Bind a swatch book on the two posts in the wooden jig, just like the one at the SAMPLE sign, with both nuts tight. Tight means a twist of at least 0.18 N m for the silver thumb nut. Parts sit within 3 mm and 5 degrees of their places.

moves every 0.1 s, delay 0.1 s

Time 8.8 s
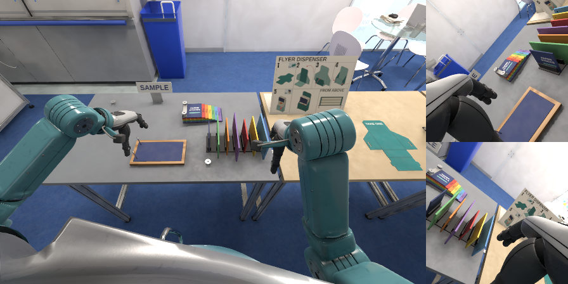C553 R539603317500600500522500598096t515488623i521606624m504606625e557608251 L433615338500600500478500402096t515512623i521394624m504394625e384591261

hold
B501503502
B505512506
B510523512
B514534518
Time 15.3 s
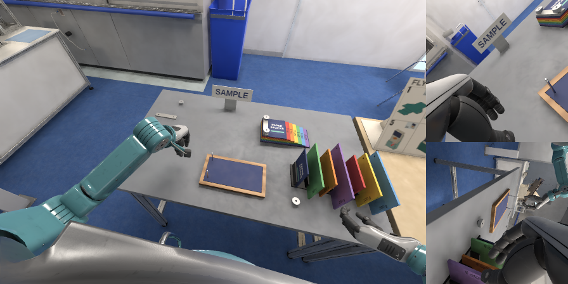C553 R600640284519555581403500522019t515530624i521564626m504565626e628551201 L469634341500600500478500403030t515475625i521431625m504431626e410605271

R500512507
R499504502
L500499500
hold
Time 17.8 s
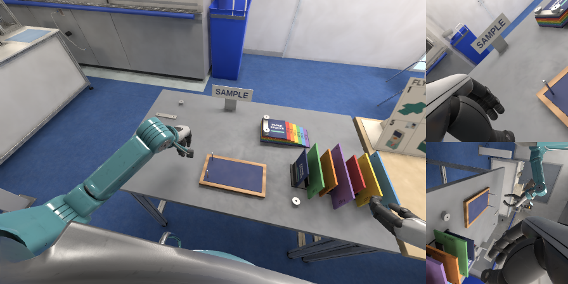C553 R597608280518555581402500522019t515530624i521564626m504565626e624510223 L470634341500600500478500403030t515475625i521431625m504431626e412606271

R483510512500497501500e509523488
R481510514500497501500e509527486
R479509516500497501500e508532486
R477507518501498501500e508536482
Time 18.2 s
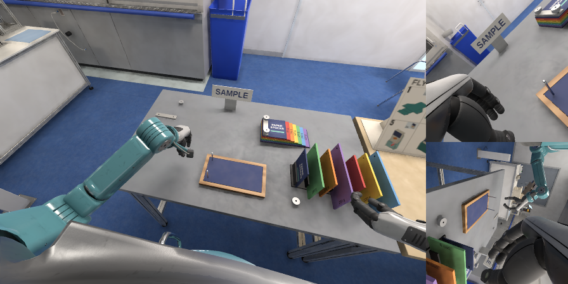C553 R590612285515556582402499519019t515530624i521564626m504565626e628519218 L470634341500600500478500403030t515475625i521431625m504431626e412606271

R477504519501498501500
R479501520502497501500
R482497520502497500500
R487493520502498500500
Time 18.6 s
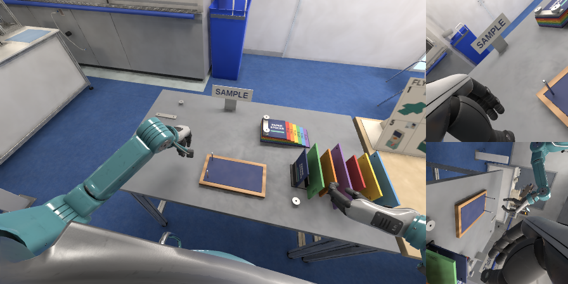C553 R581614294511554583401497515019t515530624i521564626m504565626e630536210 L470634341500600500478500403030t515475625i521431625m504431626e412606271

R491489518502499500500e490548476
R497487516502500499500e487550474
R503486511502500499500e482548475
R509486507502501499500e478546476
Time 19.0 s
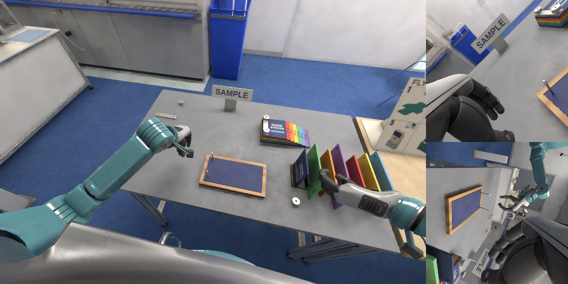C553 R577610301510552585401498514019t515530624i521564626m504565626e627557200 L470634341500600500478500403030t515475625i521431625m504431626e412606271

R514487501e474544476
R518490496500502499500e471542477
R520492490500502499500e468539479
R522495485499503499500e466535480
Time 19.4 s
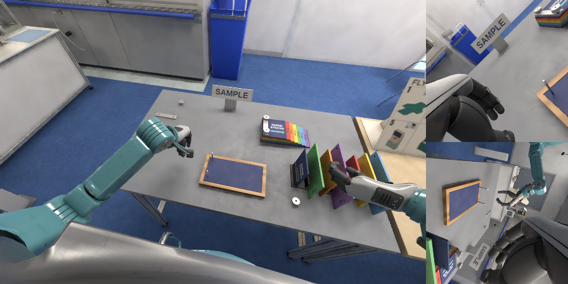C553 R583604302512550586401499515019t515530624i521564626m504565626e616575190 L470634341500600500478500403030t515475625i521431625m504431626e412606271

R522498481499503499500e465531483
R520500478498503499500e465527485
R518503476498503500500e466523488
R515504476497502500500e470518490
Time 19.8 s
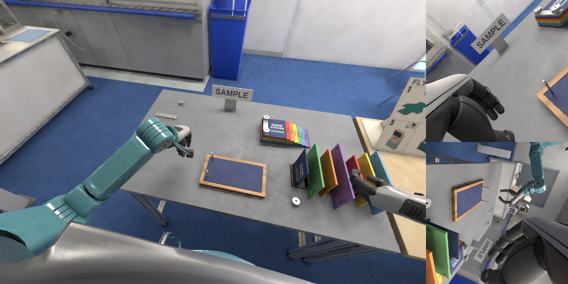C553 R592603295516551584402500519019t515530624i521564626m504565626e602589182 L470634341500600500478500403030t515475625i521431625m504431626e412606271

R512505476497502500500e473515492
R509505478e476512493
R507505481498501501500e480509495
R505504486498501501500e485506497
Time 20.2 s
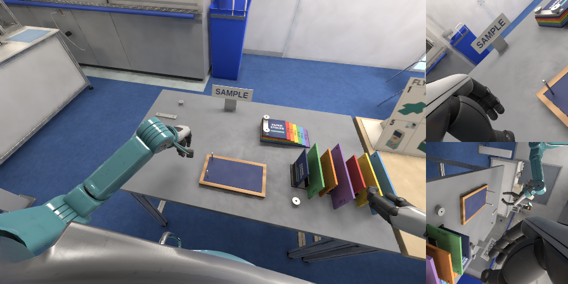C553 R597605284518554582402500521019t515530624i521564626m504565626e589595178 L470634341500600500478500403030t515475625i521431625m504431626e412606271

R503503491e489504498
R501502495499501500500e494502499
R500501498
hold
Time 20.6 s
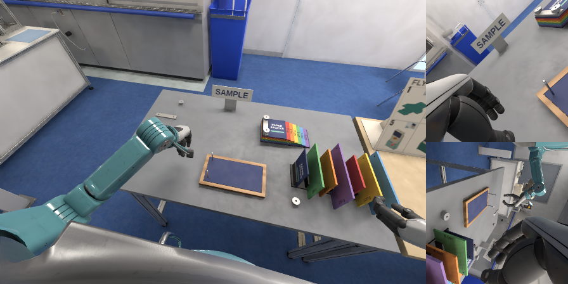C553 R599607279518555581403500522019t515530624i521564626m504565626e584598177 L470634341500600500478500403030t515475625i521431625m504431626e412606271

hold
R500508498
R499519495
R499532494
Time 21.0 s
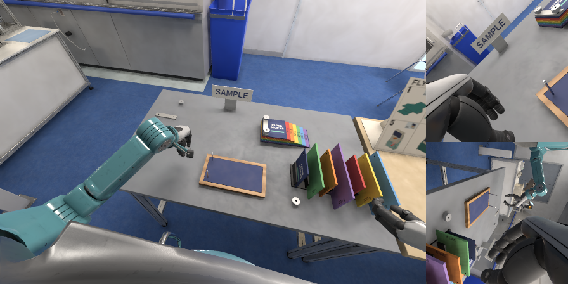C553 R599609279519556581403500523019t515530624i521564626m504565626e583598177 L470634341500600500478500403030t515475625i521431625m504431626e412606271

R499541496
R502547504
R504549513
R504547518
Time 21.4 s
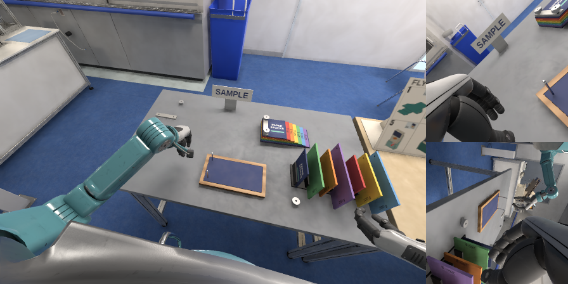C553 R599627279519555581403500522019t515530624i521564626m504565626e577600177 L471634341500600500478500403030t515475625i521431625m504431626e412606271

R504542518
R503531514e499511519
R502520510e499507514
R501510505e500503507 L500500500
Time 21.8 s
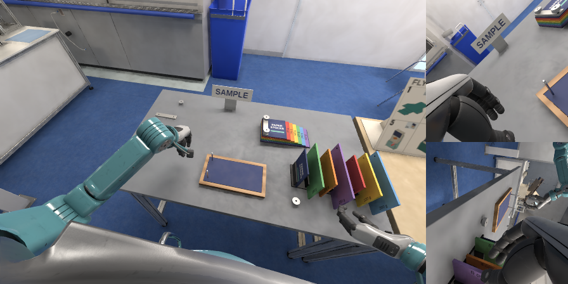C553 R600642286518555581403500522019t515530624i521564626m504565626e577605186 L470634341500600500478500403030t515475625i521431625m504431626e412605271

Re501501502
hold
hold
R500500500
R500500500500499500500
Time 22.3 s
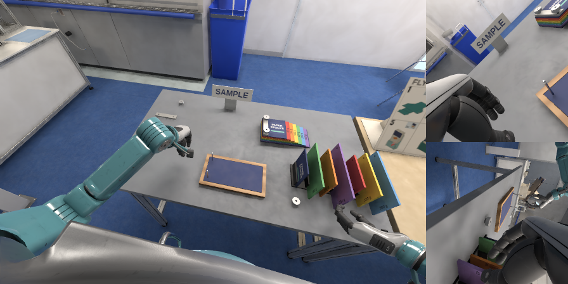C553 R601644287519556581403500523019t515530624i521564626m504565626e577606187 L471634341500600500478500403030t515475625i521431625m504431626e412606271

R501501504t500503499i500498499m500499499
R502502511t500507498i500495499m500497499
R504503518t500503500i500498500m500499500
R505503524t500506499i500496499m500498500
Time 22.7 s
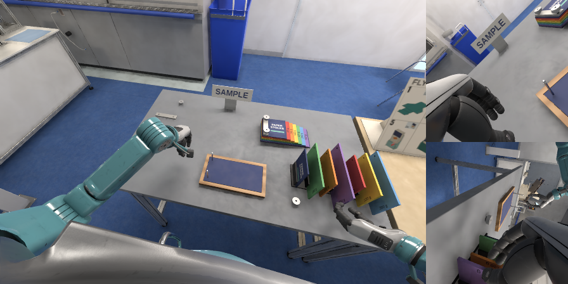C553 R601644290518556581402500522013t516533623i521561625m504563625e578607189 L471634341500600500478500403030t515475625i521431625m504431626e412606271

R505503524t501510497i500494498m500497499
R505503520t500497500i500502500m500499500
R503502513t499499501i500499501m500496500
R501501506t499493502i500504501m500497501
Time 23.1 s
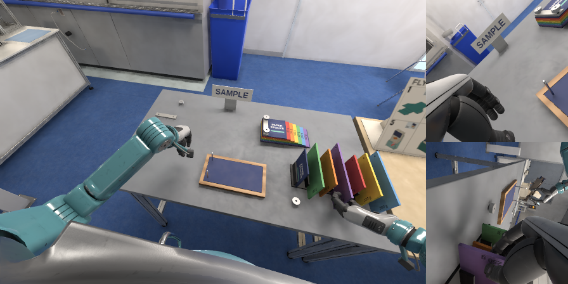C553 R603646299518556581402500522008t516537623i521559624m504561625e581608197 L471634341500600500478500403030t515475625i521431625m504431626e412606271

Ri500503501m500496501
Rm500496500
Rt500498500m500495500
Rm500494500
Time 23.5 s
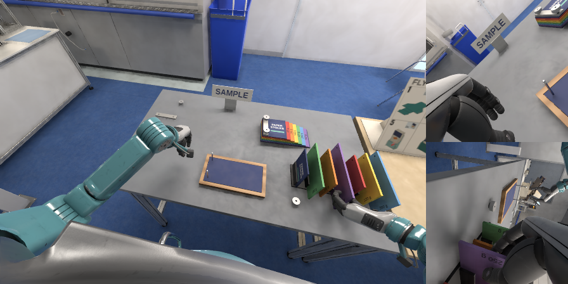C553 R604646300518556581402500522012t515532624i521562626m504556625e582608199 L471634341500600500478500403030t515475625i521431625m504431626e412606271

Rm500495500
Rt501506499i500495499m500499499
Rt502516495i499489496m500497497
Rt503525491i499483494m500494495
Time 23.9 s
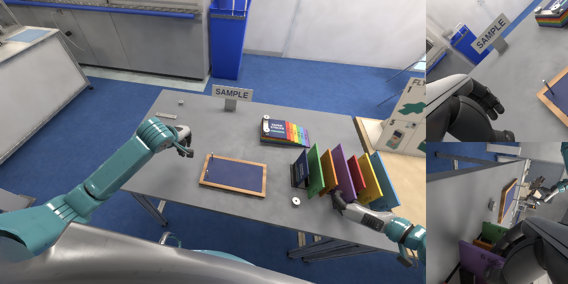C553 R603646300518556581402500522008t515534624i521561625m504553625e582608199 L471634341500600500478500403030t515475625i521431625m504431626e412606271

Rt502523490i499486494m501492495
Rt502520492m501490495
R500496501498500500500t502520492
R500489501494500501500m500489495
